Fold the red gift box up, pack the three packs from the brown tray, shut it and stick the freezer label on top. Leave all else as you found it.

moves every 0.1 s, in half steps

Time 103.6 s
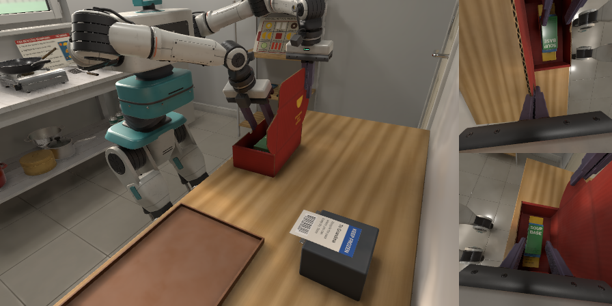C530 R521595450533589531583488446050e433519399 L560583476507599512414500551002e529513538

R458430431485502513500
R456436422482502516500
R457436420482502516500
R461436417480502518500
R474438416476502523500
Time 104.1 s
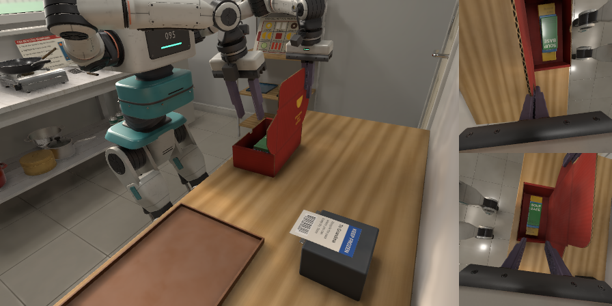C530 R510577428520597514584491446050e424508399 L560583476507599512414500551002e529513538

R508448428471504528500
R542460444468506534500
R553484459470506532500 L500500500
R548514470475504527500
R530540478484504517500
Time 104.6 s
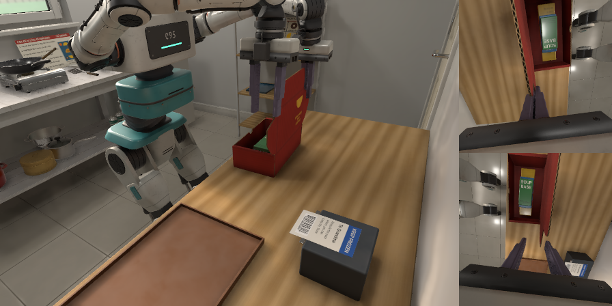C530 R520573416493599491583500444050e447505416 L560583476507599512414499551002e529513538

R511556488492502506500e527520516
R500554490
R497538495498500500460
R498522498498500500460
R500508498500498500460
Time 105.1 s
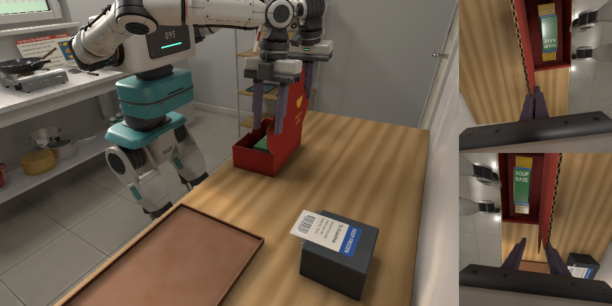C530 R520583414492599488582500443042e451509417 L560583476507599512414500551002e529513538

hold
R500500500500500500469
R500500502
hold
R499500504500508500500 L498500500500492500500
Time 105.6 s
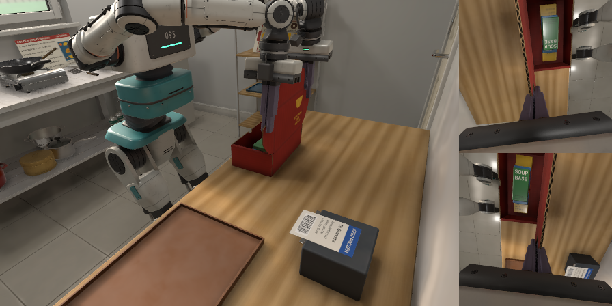C530 R520583414492599489582500443002e451509417 L560583476507599512414500550002e529513538

R495500505500518500500 L495500503500482500500
R492500508500534500500 L489500504500466500500
R489500514500552500500 L482500506500448500500
R488500518500562500500 L478500505500438500500
R489500520500566500500 L477500503500434500500
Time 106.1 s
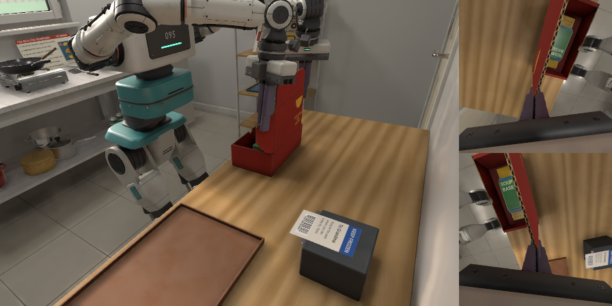C530 R517583417488599493551500414002e451508417 L556583477501599514400500510002e529513539

R491500523500568500500 L478500499500434500500
R495500523500568500500 L478500497500434500500
R497500524500566500500 L477500493500434500500
R499500522500566500500 L477500491500434500500e496492501
R503500523500566500500 L480500487500434500500e494490501
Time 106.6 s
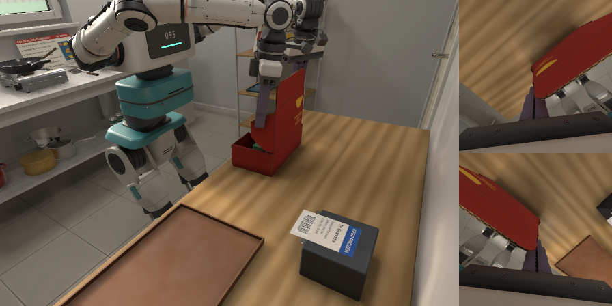C530 R516583423486599501491500400002e451508418 L550583476493599512414500450002e529512538

R505500522500566500500e502490509 L481500485500434500500
R503502521497564493500 L480502487495436495500
R499506522493558486500 L477506491491442488500
R491512521489542477500 L478512499482458480500
R482518516483522467500e437456471 L477518509476478470500
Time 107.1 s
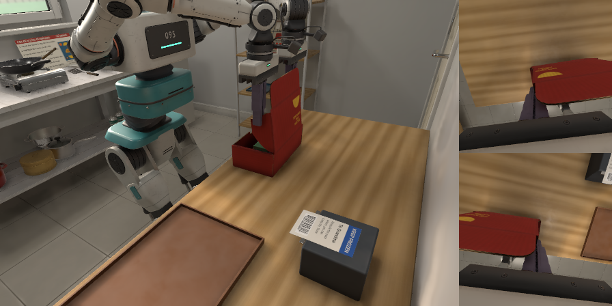C530 R515585429501600499445500417002e445500416 L544584474501600499447500415002e529507546

R476522515476508462500e434460473 L476522515474492463500
R472530514472504459500e443468479 L476530517473496457500
R474534515469502454500e460468497 L478536517470498452500
R475538513469502456500e486468517 L480538518471500454500
R477538511472502459500 L482538516475500457500
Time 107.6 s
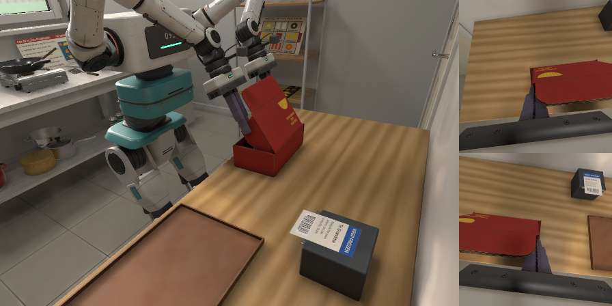C530 R509593434542587473444501417002e432491414 L537593478541587473448498415002e526495559

R484538507476502462500 L487538513476498462500
R488532506480502469500e541538499 L490532508478498468500e520542468
R495522503485502474500e535554483 L495524503483498476500e528556478
R500510500e520538486 L500512500489498485500e519540488
R500502500499500496500
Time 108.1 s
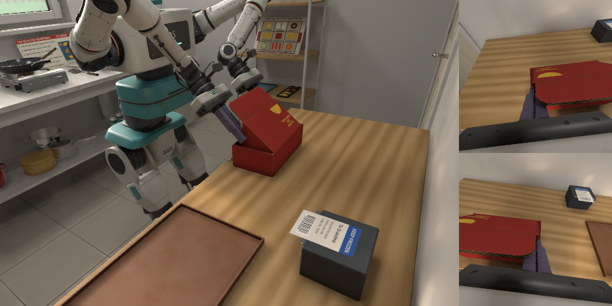C530 R507599435560571463445503417002e440498414 L535599480559571462448497415002e530504552

hold
hold
L502502498498500500520
hold
L502500500
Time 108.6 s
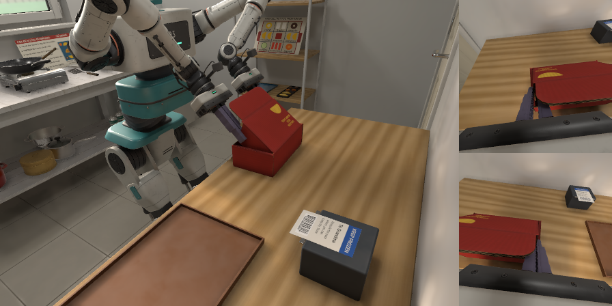C530 R506599435560571463445503417002e440498414 L535599479559571461448497415020e530504553

hold
hold
L498496502
L493490505e504508509
L486482509e507514516
L478476514
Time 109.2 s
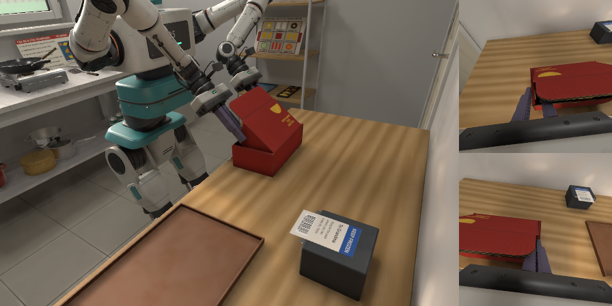C530 R507599435559571463445503417002e440498414 L533597481559571461448497415022e531505555

L476472515
L483474519502500500500
L506486536509500512500
L531494552515502524514
L544494541511512533500e488488626
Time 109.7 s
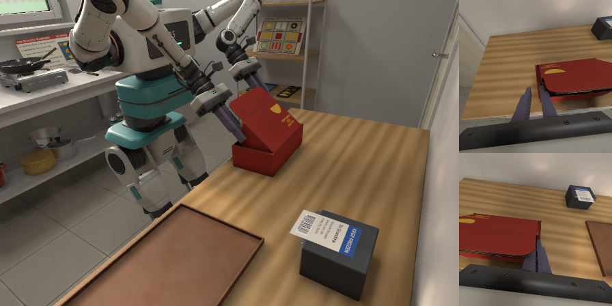C530 R506599435559571463445503417002e440498414 L533592489552578466448497415022e530501569

L549488519504524536500e480496623
L551480503496530536534e486520606
L548476486489534532500e502556582
L545474475485538531500e515578553
L544476471483540531519e523590526
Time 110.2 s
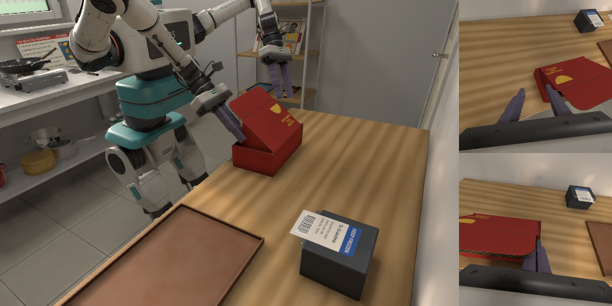C530 R506599435559571463445503417002e440498414 L546587489514587452431474433056e529511594

L544476469481542530500e526580496
L544478467481542530500e529564462
L534480448481540530513
L516492422481538529500
L491506404485530521500
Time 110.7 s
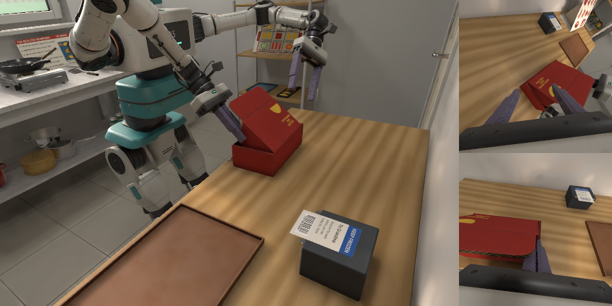C530 R506599435560571463445503417002e440498414 L556581476469574441424443469088e537528579

L466522396
R500500500 L452532397498502502500
L447536400
L451544409
L458554425
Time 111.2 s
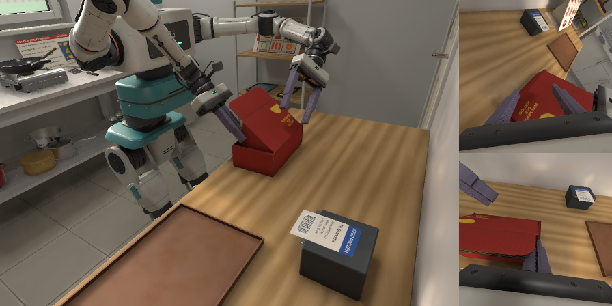C530 R507599435560571463445503417002e440498414 L543590448460570441425438476088e538534556

L465556449
L471548475e497512485
L479536493
L487520501
R500500500498500498520 L493512505
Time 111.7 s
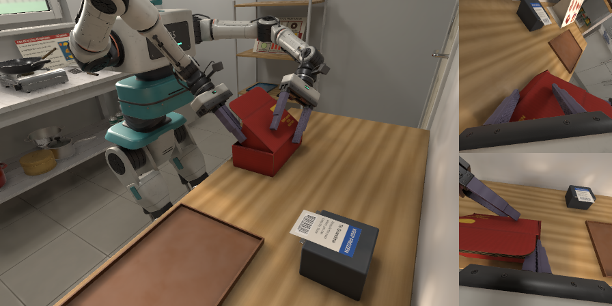C530 R507599435560571463445503417002e440498414 L536601441461570440425438475088e537538551

hold
hold
hold
hold
hold
R498498500
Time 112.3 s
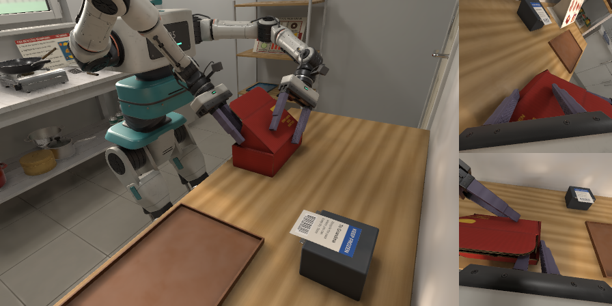C530 R507599435560570462445503417022e440499414 L536601442462570440425438475088e537539551

R495494503e495502493
R490488506e491506486
R483482511e487504487
R478474514e485492494
R478472515
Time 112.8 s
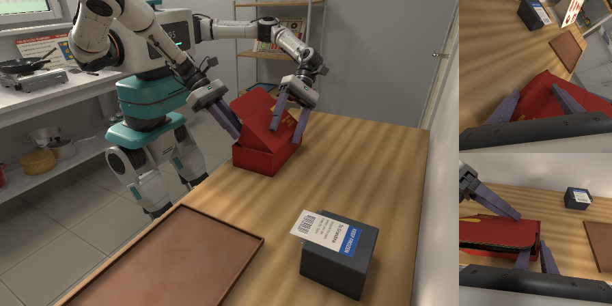C530 R503595437560570462445503417022e437498411 L536601442462570440426438475088e537539551

R473478500503502507500e469486485
R468490470510502519500e428504449
R463496448527500525518e380522425
R465494449548498523500e347534424
R474488469564498515500e344568429
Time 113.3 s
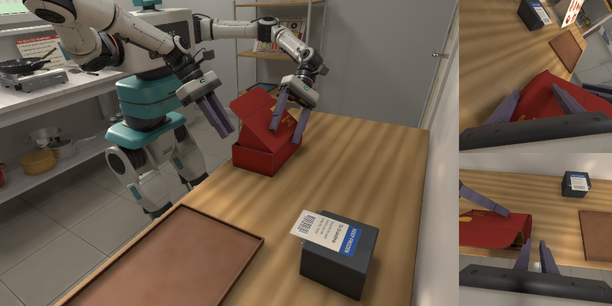C530 R494592429548585478443511418022e413501398 L536601442462570440426438475088e537538551

R487482493575498503500
R495482505581500496500
R500478510581500494500
R498480510581500494500
R498480510581500494500
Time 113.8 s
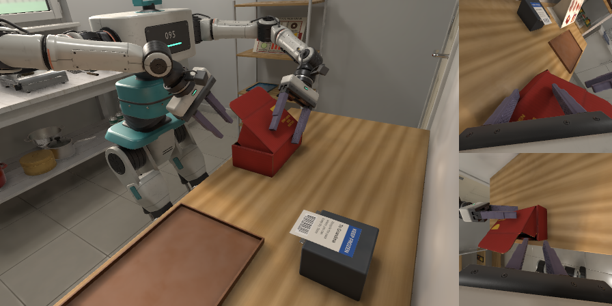C530 R493586430549577541444564447040e386523389 L536601442462570440426438475088e537538551

R497478512583500494500
R497478512584502492500
R497478512582502492500
R497476512582500492500
R506478520573500494500
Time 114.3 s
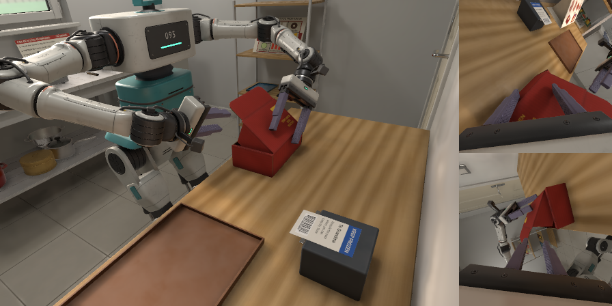C530 R492581432553524581448585508040e386540388 L536601442462570440426438475088e537538551

R521484535552502496500e537534498
R530490550531502497500
R532496557515500499500
R530500550
R523500536
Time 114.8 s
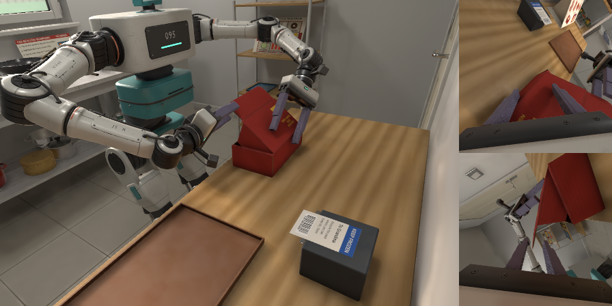C530 R499579444554500584450581532040e395546388 L536601442462570440426438475088e537538551

R514498522498500500460
hold
R502500500500500500500
hold
hold
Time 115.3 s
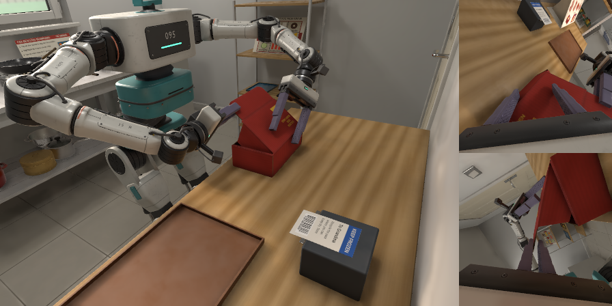C530 R501578446554500584450581532003e396546388 L536602442462570440425438475088e537539551

hold
hold
hold
R498506502492500490500
R495510503485500476500
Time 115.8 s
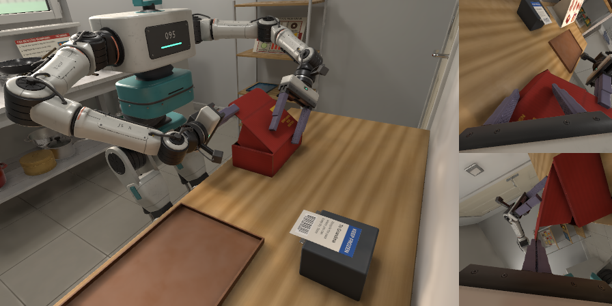C530 R500579447554500584455585529002e396547388 L536602442462570440425438475088e537538551

R493518505474500461500
R493524505465500447500
R495528503458500439500
R498528502457500437500e499520504
R502528498457500437500e503520505
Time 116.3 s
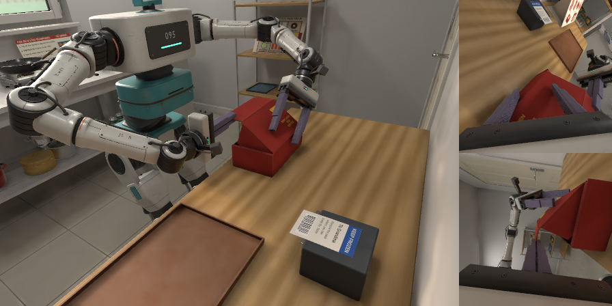C530 R499586448554500584504600497002e395553389 L536602442462571440425439475088e537538551

R505528497457500435500e507524506
R509526496459500435500
R512524492459502437500
R514522491459502437500
R516520491460502440500
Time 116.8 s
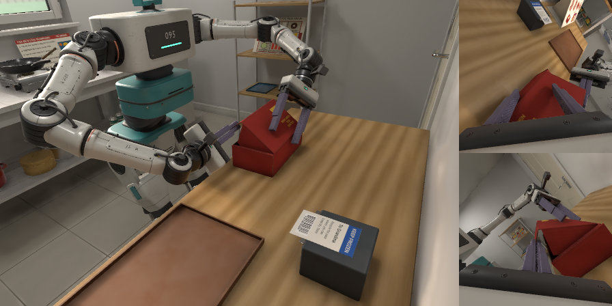C530 R501592446553500585558573464002e397560391 L536602442462570440425438475088e537538551

R514514493469502454500
R510508494482502471500
R502502500497502495500
R495494505514502522500e495486495
R488486508527502543500
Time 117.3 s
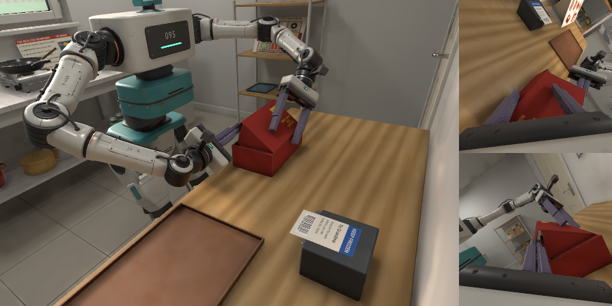C530 R502593446554500584562568461002e398562391 L536602442462570440425438475088e537538551

R486482507535500555500
R488478508540500560500
R490476506538500560500
R493480503532500548500
R496486501523500534520
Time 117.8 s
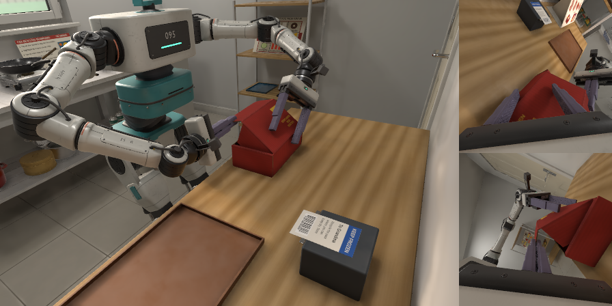C530 R499587448554500584518598489002e395556390 L536602442462570440425438475088e537538551

R498494500512500519500e501486496
hold
R500498500
R498498500
R492500490
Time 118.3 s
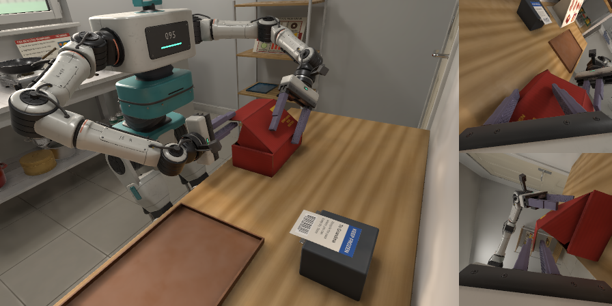C530 R499587447554500584513599492022e395554389 L536602442462570440425438475088e537539551

R483500476
R472500459
R468496452495500503478
R476478470478502515500
R489460495458502531500
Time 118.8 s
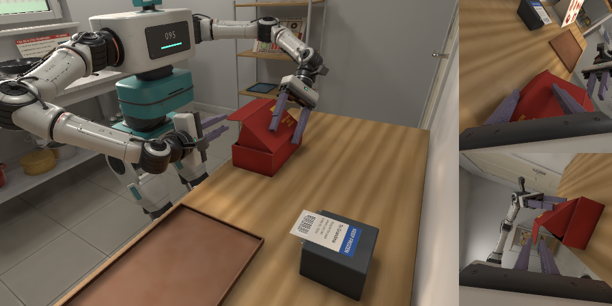C530 R492584438554514583505598480016e387549389 L536602442461570440425438475088e537539551

R499454514446504541500
R503460521441506542500
R513476534441508544500e544410498
R524494549438510545500e591388504
R530504558436510547500e631382520
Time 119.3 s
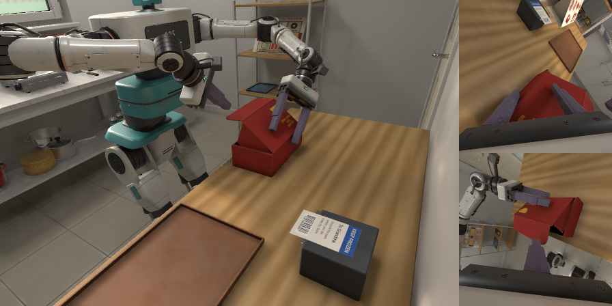C530 R495577448540574554467567433000e394524388 L536602442462570440425438475088e537538551

R532508559436508547500e664396544
R532506559436510545500e681420570
R532508559439510542500e683448595
R528510558444508539500e672478611
R519522543463504526500e618500586
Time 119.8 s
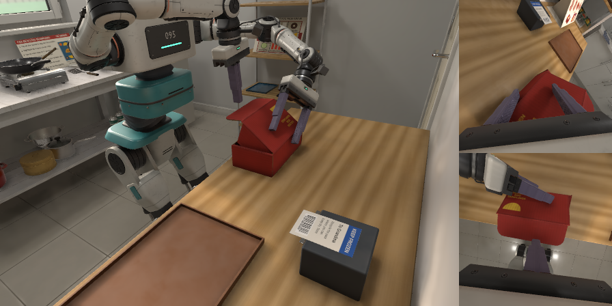C530 R504579464507600502447505415000e440505409 L536602442461570440425438475088e537538551

R507534522483502512500
R499526504
R500510500500500500500
hold
hold
hold
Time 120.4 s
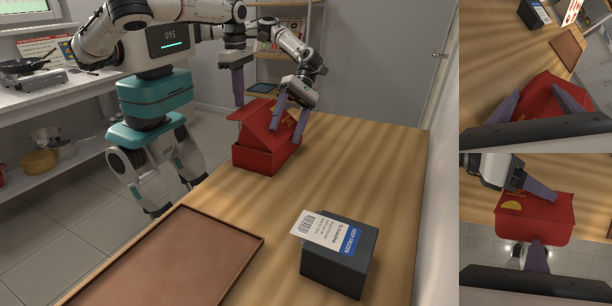C530 R504584465503600498446500416000e448507415 L536602442462570440425438475088e537538551

hold
R500508500498500498500
R502518500495500495500
R505528497494500490500
R507536495491500486500
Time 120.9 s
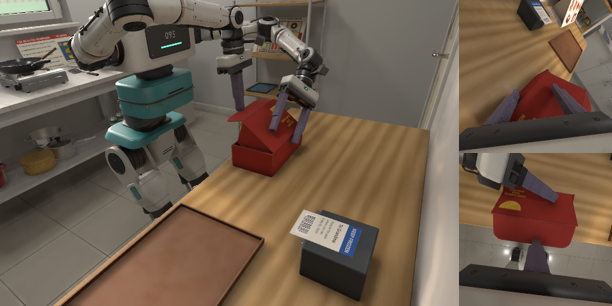C530 R505588465509599494446500416000e448507415 L536602442462570440425438475088e537538551

R512538491488500481500
R517536488485500478500
R522532485485500476500
R524528483485500476500
R526522483486500478500
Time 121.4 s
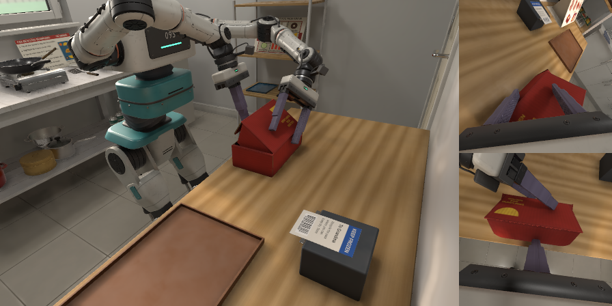C530 R510597461530594481446500416000e449507416 L536602442462571440425438475088e537538551

R524516483488500483500
R515514489492500490500 L500506500
R505512497 L500512500
R500514500 L498520500
R498516500 L498524502
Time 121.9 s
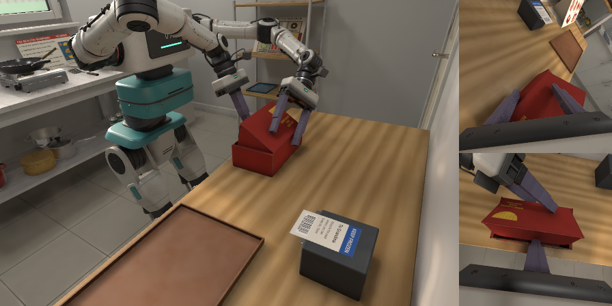C530 R512601460536591477446500416000e451508418 L536603441462570440426438475088e537539551

R498512500 L498524502
L500522502
hold
hold
hold
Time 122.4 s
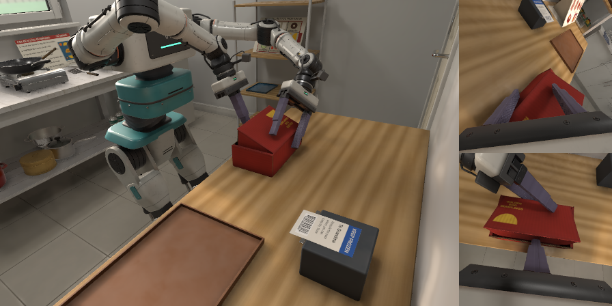C530 R511602460536591477446500416000e451509418 L536605441461570439426437475088e537541551

R498496502 L497514503
R488490508502502502500 L497516503
R481472512509502512500 L498518502
R481456512517500526500 L500520502
R505450495519500533500 L500522502
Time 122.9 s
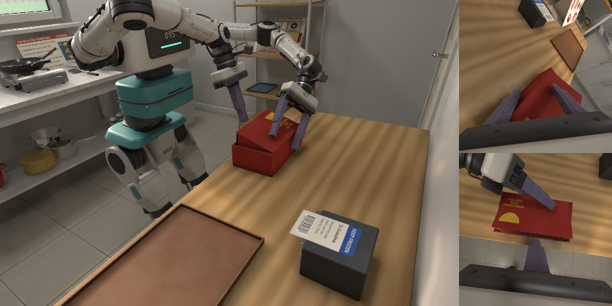C530 R508594462524596484446500416000e449507416 L536607442461569439426437476089e537542551

R531462480522500532500 L500520502
R538502478516500520500
R531538482
R517546489
R505536495 L502508502
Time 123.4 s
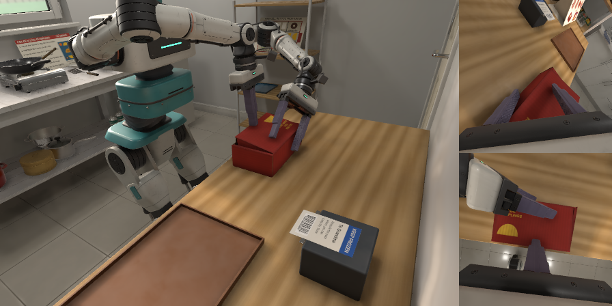C530 R515598458511599493446500416000e451514415 L536608442461570440426438476088e536543551

R502532498e505508503 L505490507
R500532498498500500500 L513464515
R500524500 L525428526500500498500
R500518500 L532406540501500496500
R500512500 L528412566506504491500
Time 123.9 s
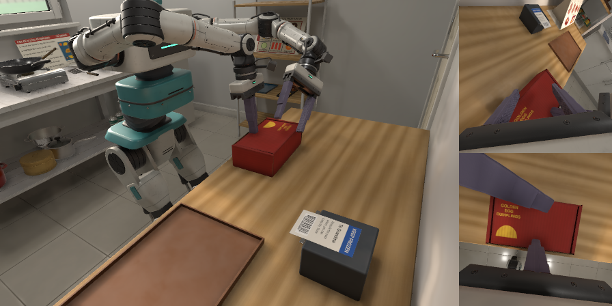C530 R515605458512599492446500416000e453516416 L541592449463572441424440475088e538535557

R500502500 L518434592512506484500
R500482500 L508458610516508477500
R500458498 L501472619516510473500
R500424492498496500500 L499476623519510471500e480446590
R499406475492490500530 L501480623519510471500
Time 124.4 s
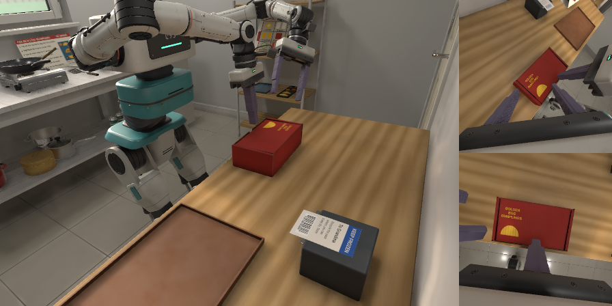C530 R515593456512599491448499415000e451512416 L543582480478586454410464474088e535520580

R501422434478472499500 L499480623519510471500
R502454394466456498500 L501480623521512472500
R501478369460448497500 L501478621521510472500
R501486361456444496500 L500480615518510473500
R501490363455442498500e441488462 L499486592515508479500
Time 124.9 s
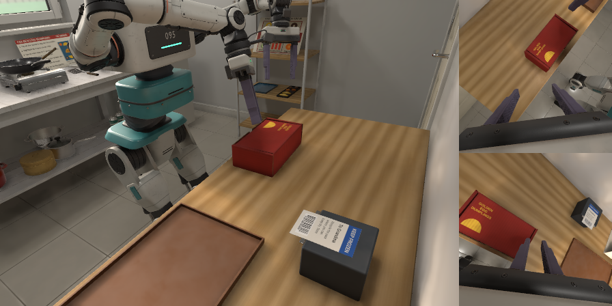C530 R515583425525591466488468406030e439505409 L543576512499595469403493479088e526516604

R503490363455444498500e433492460 L498492561511506486500
R503492361456444496500e426504454 L499496531
R501492361456444496500e417512452
R501490363456444496500e408528452 L500500500502500500500
R502492365456444496500e400550451
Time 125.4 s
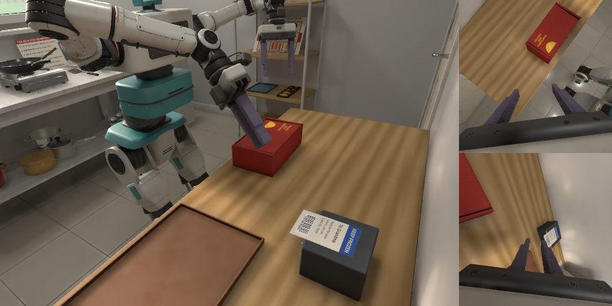C530 R516580388550572452531433433030e418507396 L543575518503596473402498480088e523517609

R502498367456444496500e400568455
R502510375458448497500e408574465
R505544405470462497500e446572477 L500502500
R510574439482478498500e491562488
R511574470
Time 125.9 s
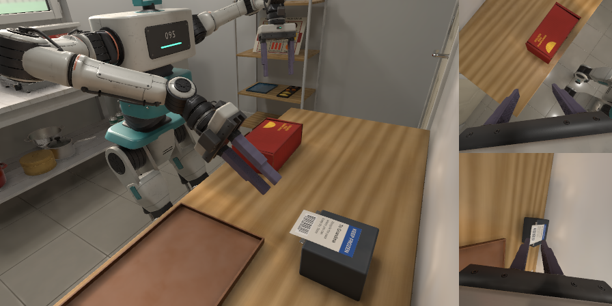C530 R517591362568558455548418468030e401525388 L543575517503596473402498480088e523517609

R509554490498498500500
R504528499
hold
hold
hold
hold
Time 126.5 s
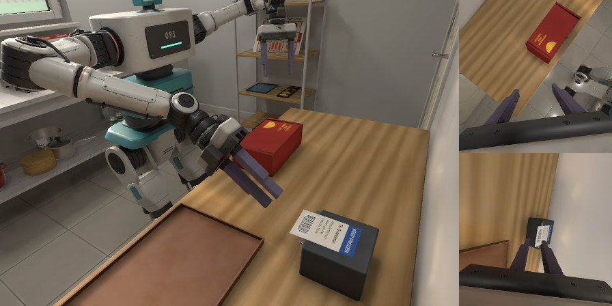C530 R518596362568557455548418469030e403529388 L543575517503596473402498480088e523517608

R509506496
R519516488
R532528478
R541534472
R544524469
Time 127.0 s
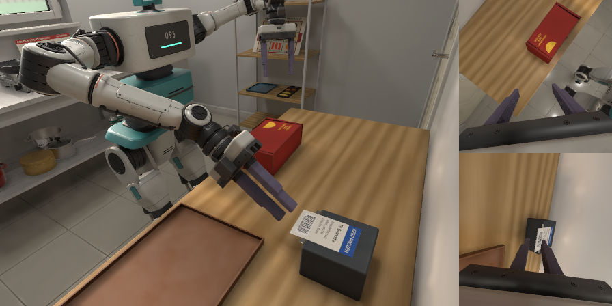C530 R526602357568558455548418468030e410532389 L543575517503596473402498480088e523517608

R542512471
R534504477e537498510
R522500486500500500470e527494508 Le498494500
R510486494
R498480500
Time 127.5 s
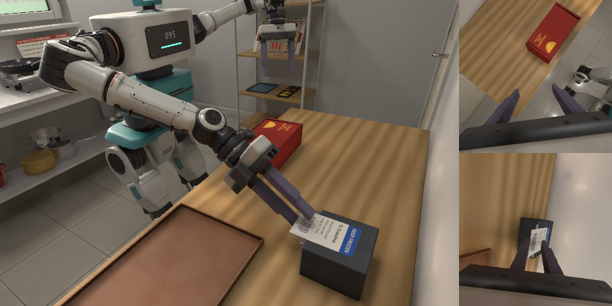C530 R532601352568557455548418468030e418531391 L543575517503596473402498480088e523516608

R495486503
hold
hold
hold
hold
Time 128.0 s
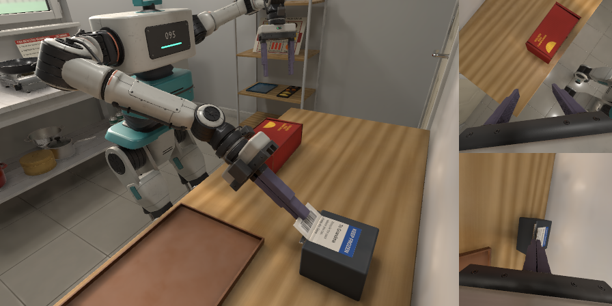C530 R532600353568557455548418468000e418530391 L543575517503596473402498480088e523516608

R500498500
R500490498
R502478498
R505462495
R507448495e494482501
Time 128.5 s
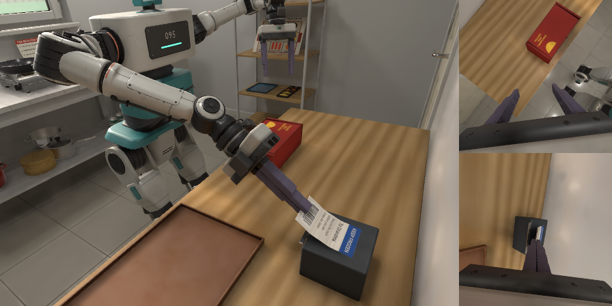C530 R533594352568558455548418468000e417528391 L543575517503596473402498480088e523516608

R509440496
R509440498
R505442515
R501448541
R493470583498500498500
